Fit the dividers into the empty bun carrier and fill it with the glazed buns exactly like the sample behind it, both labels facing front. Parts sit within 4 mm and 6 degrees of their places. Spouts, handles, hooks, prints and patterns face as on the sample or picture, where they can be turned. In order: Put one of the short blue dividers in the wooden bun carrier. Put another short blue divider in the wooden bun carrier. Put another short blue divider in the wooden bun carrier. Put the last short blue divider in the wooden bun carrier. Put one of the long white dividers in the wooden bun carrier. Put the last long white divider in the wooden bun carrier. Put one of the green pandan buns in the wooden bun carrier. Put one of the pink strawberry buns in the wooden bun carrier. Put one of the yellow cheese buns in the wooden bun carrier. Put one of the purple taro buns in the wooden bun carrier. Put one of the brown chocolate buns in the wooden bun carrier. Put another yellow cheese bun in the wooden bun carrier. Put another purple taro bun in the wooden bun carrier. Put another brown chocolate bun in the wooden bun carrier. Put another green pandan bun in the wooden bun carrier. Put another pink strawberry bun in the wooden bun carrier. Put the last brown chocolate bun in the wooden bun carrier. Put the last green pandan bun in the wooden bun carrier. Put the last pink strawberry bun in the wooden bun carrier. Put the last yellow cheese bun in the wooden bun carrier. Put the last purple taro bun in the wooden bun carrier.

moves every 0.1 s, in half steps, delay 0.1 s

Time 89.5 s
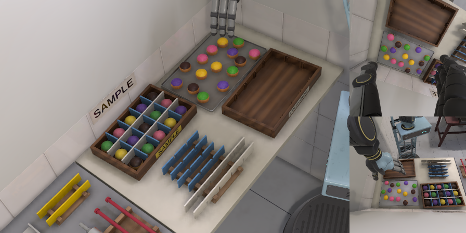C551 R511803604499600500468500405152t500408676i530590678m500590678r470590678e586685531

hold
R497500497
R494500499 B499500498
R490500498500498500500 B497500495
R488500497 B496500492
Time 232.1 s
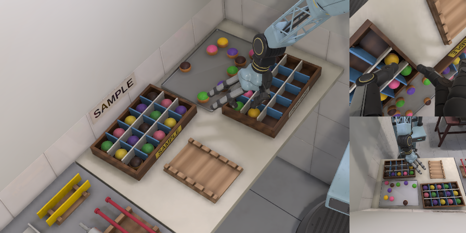C551 R518859546469595495406469486046t500464676i530624657m500534678r470624657e597705501

hold
hold
R504510501t500496500m500504500
R507518504t500493500m500507500
R505520503t500492500m500508500
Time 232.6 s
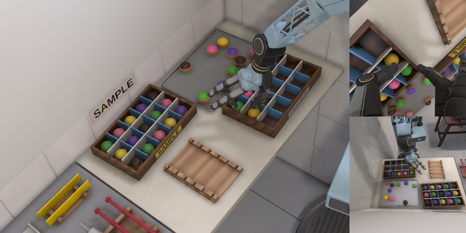C551 R519860546469595495406469486049t500463676i530624657m500535678r470624657e596705503

R502516500m500506500
R500510500
R496504499
hold
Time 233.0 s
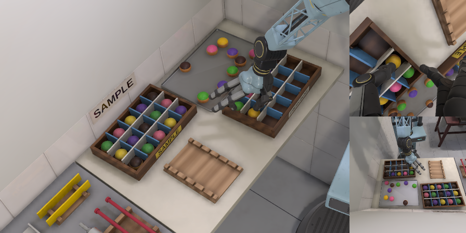C551 R519863546469595495406469486062t500456676i530624657m500542678r470624657e595706504

Rt500499500
Rt500498500
hold
R500496500
R500486500t500499501
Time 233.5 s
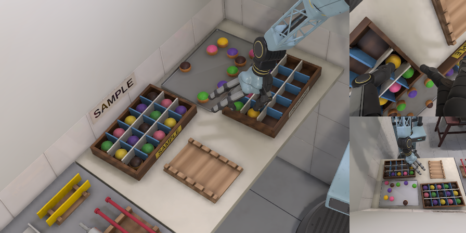C551 R519863546469595495406469486064t500455676i530624657m500542678r470624657e595706504

R498472502
R493452505t500501500
R481442512t500501500
R455458527
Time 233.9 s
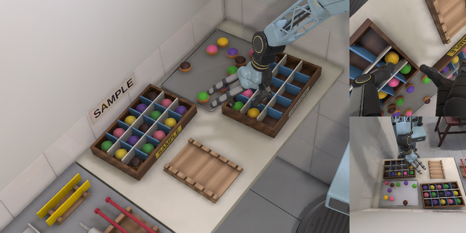C551 R517853547469595495406469486064t500455676i530624657m500542678r470624657e600704500

R431488542
R431514542e434522529
R448526532
R472530514
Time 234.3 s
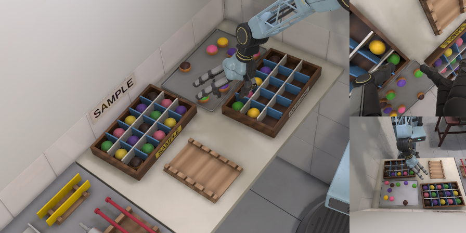C551 R504854555470595495406469486064t500455676i530624657m500542678r470624657e588708505

R490528506
R502516500
R502504498
hold
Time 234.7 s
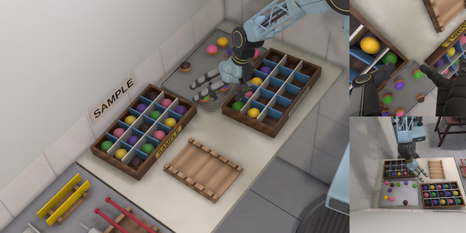C551 R503858556469595495406469486064t500455676i530624657m500542678r470624657e585710507

hold
hold
R506506491
R512512484
R512514484
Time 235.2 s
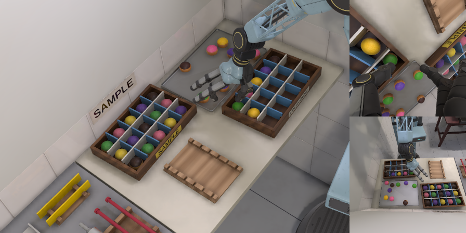C551 R504859554469595495406469486064t500455676i530624657m500542678r470624657e586709507

R506516489
R503516495
R500514500
hold
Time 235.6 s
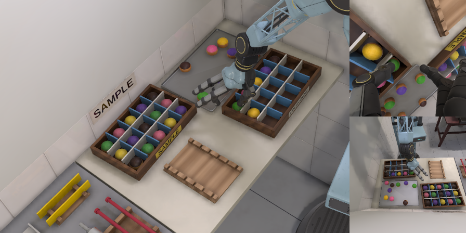C551 R505862553469595495406469486064t500455676i530624657m500542678r470624657e585710507

R497502503
R497500503
hold
hold
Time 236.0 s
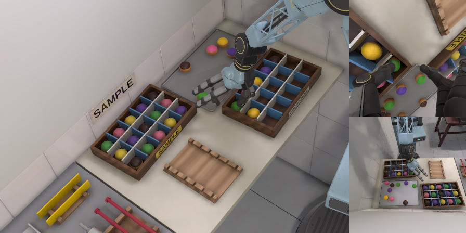C551 R504863553469595495406469486063t500455676i530624657m500542678r470624657e584710508

hold
R499484504
R501468513
R505464544500498498500
R507470577501498496500
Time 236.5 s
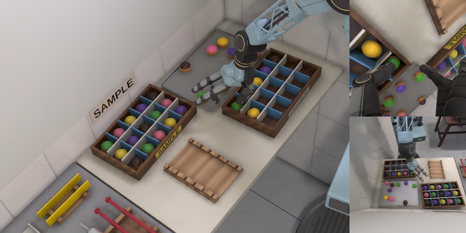C551 R505858555469595495406469486063t500455676i530624657m500542678r470624657e587709507

R509482600502496492500
R511492609502494490500
R510498611502494490500
R510502613502496490500
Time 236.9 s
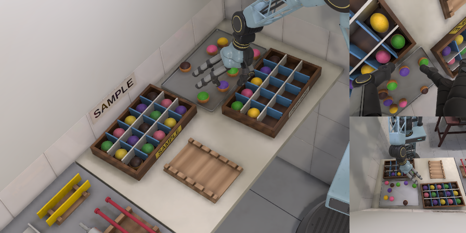C551 R506855577475597495405475482063t500455676i530624657m500542678r470624657e581713516

R512500611503494488500
R510500611503494488500e458536550
R510500611502494490500e460540551
R510502611504494491500
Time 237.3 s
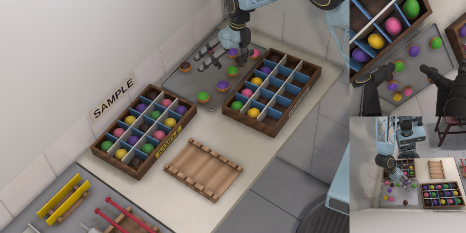C551 R509855601483598495404483478063t500455676i530624657m500542678r470624657e573721528

R510502611505494489500
R509506608504494491500
R508524594504496493500
R510542576503498495500
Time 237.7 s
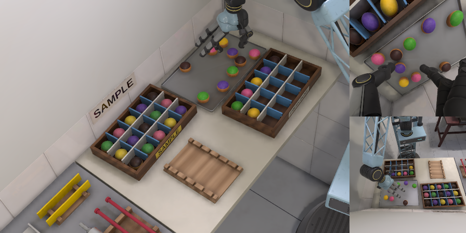C551 R511856624491599497404490473063t500455676i530624657m500542678r470624657e567732541

R505546542
R501536515
R500518500
R498506498
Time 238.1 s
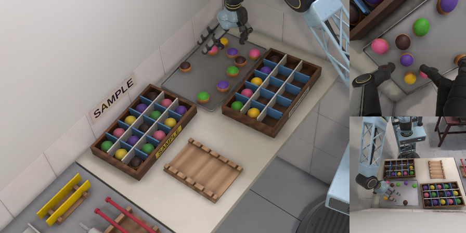C551 R512864632493600497404492472063t500455676i530624657m500542678r470624657e564737546

hold
hold
hold
hold
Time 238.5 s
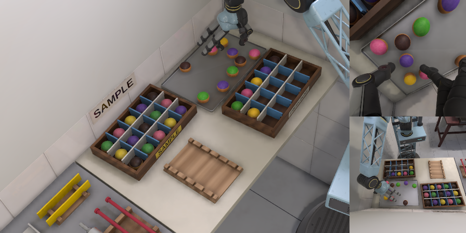C551 R512865632492600498404492472063t500455676i530624657m500542678r470624657e564737546

R502508498t500504500m500497500
R503518497t500505500m500495500
R501530496t500505500
R500536498t500505500m500495500
R502532498t500505500m500495500
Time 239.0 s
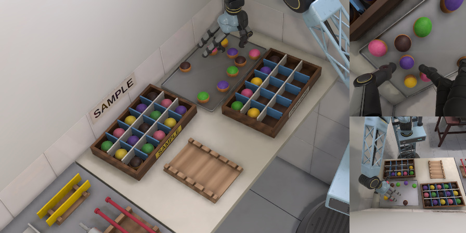C551 R512870632492600498404492472055t500459676i530624657m500538678r470624657e563739548

R502522500t500505500m500495500
R500510500t500505500m500495500
Rt500506500m500495500
Rt500506500m500495500
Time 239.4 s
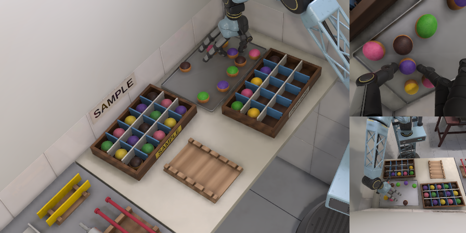C551 R512874632492600498404492472045t500464676i530624657m500533678r470624657e562740549

Rt500502500m500499500
Rt500503499i500498502m500495499r500498502
R500498500i500493506r500496504
R500488500t500504499m500493499r500494505
R500474500i500493506r500492506
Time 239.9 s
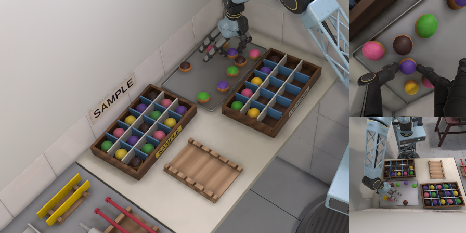C551 R512873632492600498404492472041t500467676i530621660m500531678r470622659e563740548

R500458500i500494505r500492506e503484484
R500450500r500494505e504482480
R500458500i500498501m500495498r500495504
R500472500
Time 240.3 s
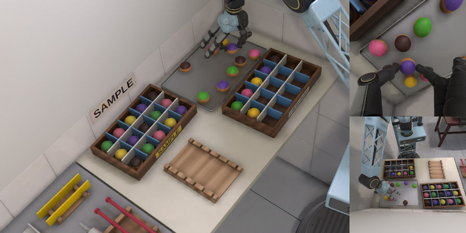C551 R512865631492600498404492472040t500467676i530615666m500530678r470614665e564736545

R500486500
Ri500497502m500496499r500498501
hold
hold
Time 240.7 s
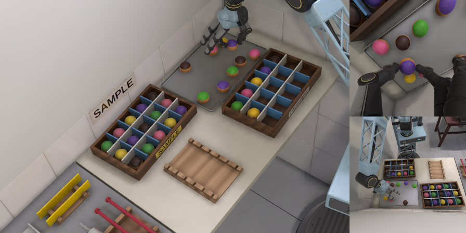C551 R512862632492600498404492472039t500467676i530613666m500529678r470611668e564735545

hold
R500486498
R501470494
R511460470500502500500
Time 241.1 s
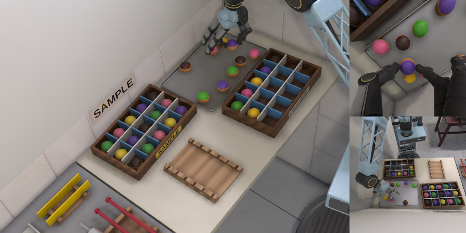C551 R512860631492600498404492472038t500468676i530611668m500529678r470610668e565734543

R519462441500504498500
R528472418500504498500
R531488406500504498500
R532498403498506498500
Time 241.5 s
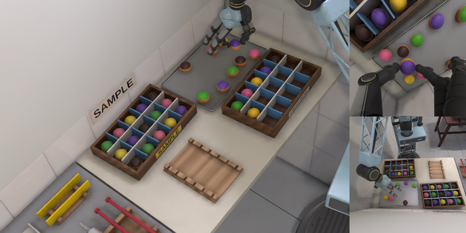C551 R517854618493600499404493475038t500468676i530611668m500529678r470610668e572724531

R532498401498506498500
R534498401498506498500
R534500401500506498500
R532500403500506498500
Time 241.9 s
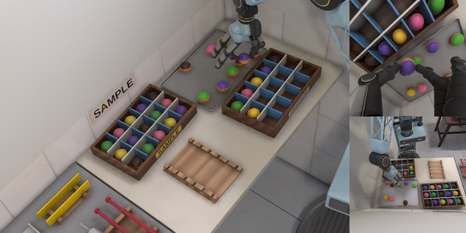C551 R523854599493600499403493479038t500468676i530611668m500529678r470610668e578717521

R532498403498506498500
R532500403498506498500
R532502403
R530508410498502500500
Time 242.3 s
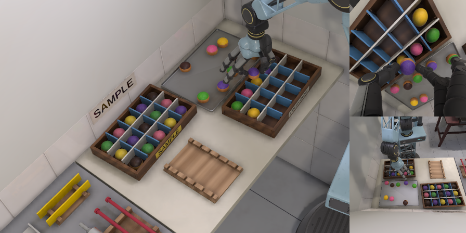C551 R531854576494600500402494484038t500468676i530611668m500529678r470610668e590708506

R525514422498502500500
R518520449
R508520473
R504514493
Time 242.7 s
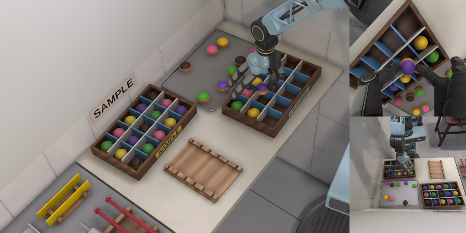C551 R536857561494600500401494485038t500468676i530611668m500529678r470610668e594706502

hold
hold
hold
hold
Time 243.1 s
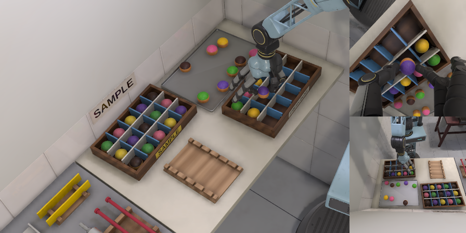C551 R536858561495600499401495485038t500468676i530611668m500529678r470610668e594706502

R500514500t500502500m500498500
R500526500t500499500m500499500
R500526500m500501500
R500516498
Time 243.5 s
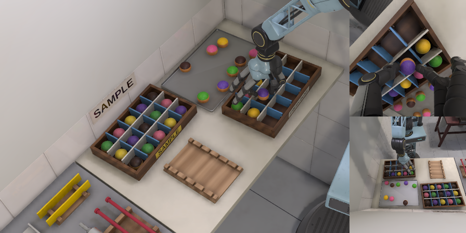C551 R536862561495600499401495485039t500467676i530611668m500530678r470610668e591707504

Rt500499500m500502500
R500498500t500498500
R498486500499500506500t500496500m500503500
R494478499497500514500t500497500m500502500
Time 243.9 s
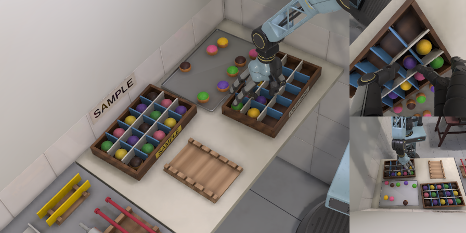C551 R536862561493600499401493485042t500466676i530611668m500531678r470610668e592707504

R482480498497500524500i500506496r500506496
R472488496495500530500i500509493m500501500r500510493
R472494496496500528500i500510492r500511492
R476496497497500524500i500508493m500501500r500509493
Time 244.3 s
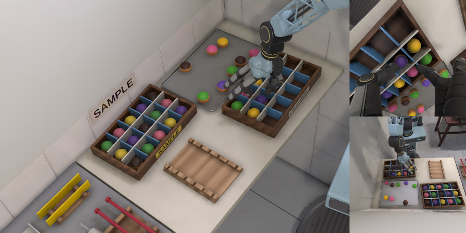C551 R531859560475597496404475485045t500464676i530618662m500533678r470618662e598705505

R484498499i500506495
Rr500503497
Rr500502498
hold
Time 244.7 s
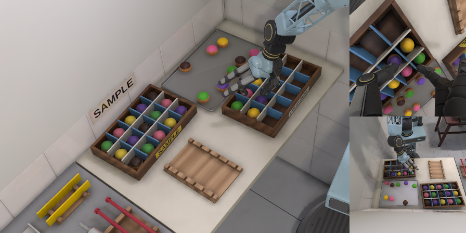C551 R529859560470595496406469485046t500464676i530624657m500533678r470623658e599705505

hold
R487504505t500497500m500504500
R473508510t500493500m500507500
R469514512t500492500m500509500e466510513
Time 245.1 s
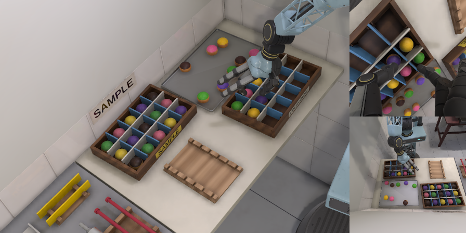C551 R527859560470595496406469485049t500463676i530624657m500535678r470624657e598706506

R475514509t500493500m500506500
R487514505
R495512503
R505508497500500502500
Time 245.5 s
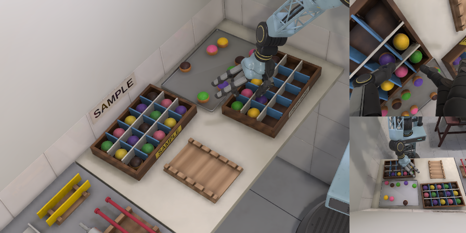C551 R522863562470595495406469485062t500456676i530624657m500542678r470624657e592708509

R510504492
R508502493
hold
R500500498t500498500
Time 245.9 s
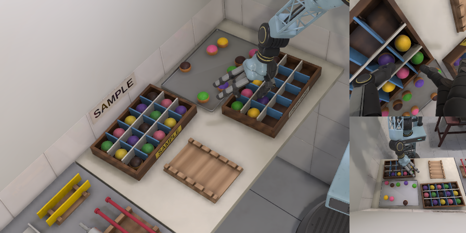C551 R524863561469595495406469485062t500456676i530624657m500542678r470625657e593708509

hold
R500498500
R500486502
R500472508
R499464533500504498500
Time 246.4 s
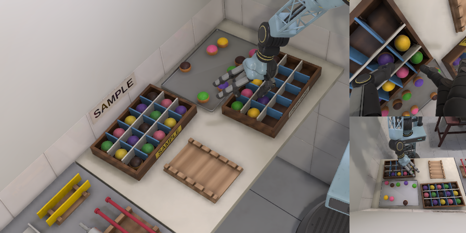C551 R524860562469595495406469485064t500455676i530624657m500542678r470625657e594707508

R497468561501506494500t500501500
R492480584500510490500
R491490596501514488500
R490498602501514488500
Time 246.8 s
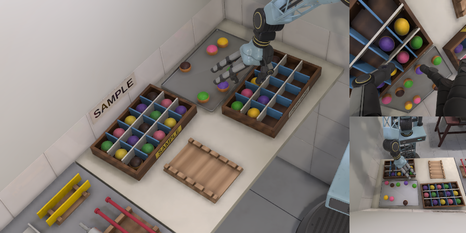C551 R522855578475597497404475492063t500455676i530624657m500542678r470625657e589709512

R492500603501514486500
R492500601501514486500
R490500600503514488500e442536538
R492504601503516488500
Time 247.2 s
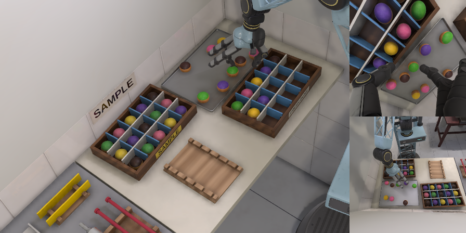C551 R521855600484599499401484502063t500455676i530624657m500542678r470625657e577716521

R493510597501514488500
R494526581500510490500
R495542560501508494500
R495542532
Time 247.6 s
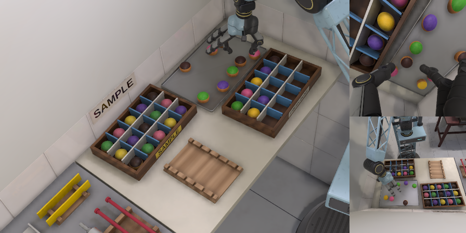C551 R520860617492600500401492511063t500455676i530624657m500542678r470625657e567726531

R498532510
R502516498502500500500
hold
hold
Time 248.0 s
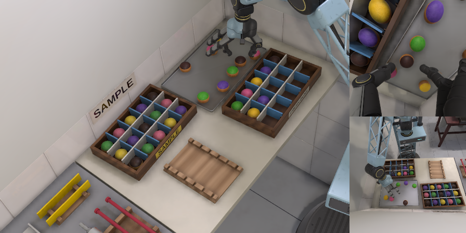C551 R519865619492600501401492511063t500455676i530624657m500542678r470625657e565728533

hold
hold
R500510500t500503500m500497500
R500520502t500505500m500495500
R500532502
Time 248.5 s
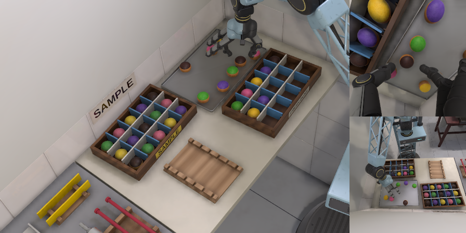C551 R519867619492600501401492511060t500457676i530624657m500540678r470625657e564729534

R500536500t500505500m500495500
R500532500t500505500m500495500
R500520500t500505500m500495500
R500510498t500505500m500495500
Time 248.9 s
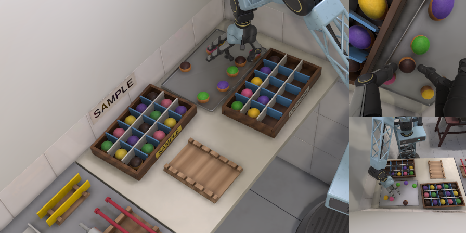C551 R519873619492600501401492511049t500462676i530624657m500534678r470625657e563732537

Rt500505500m500495500
Rt500505500m500495500
Rt500501500m500499500
R500500500t500503499i500498502m500496499r500498502
R500498500i500494505r500493506
R500488500t500504499i500493506m500495499
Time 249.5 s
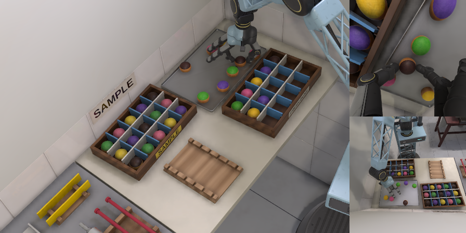C551 R519874619492600501401492511041t500466676i530623659m500531678r470623659e563732537

R500476500i500494505m500495499r500493506
R500460500i500494505r500494504e504486480
R500450500
R500456500
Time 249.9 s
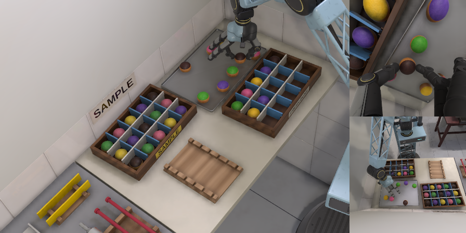C551 R519866619492600501401492511040t500467676i530615665m500530678r470614665e564729533

R500472500i500499500r500497502
R500488502
hold
Ri500497502r500498501
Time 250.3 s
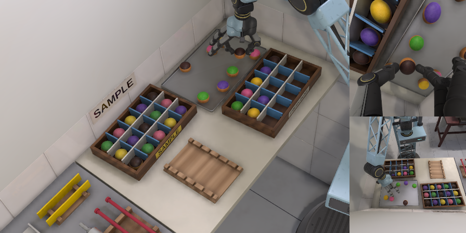C551 R519862619492600501401492511039t500467676i530614665m500530678r470611667e565728532

R500500500
hold
hold
R500484498
R504470493500498500500
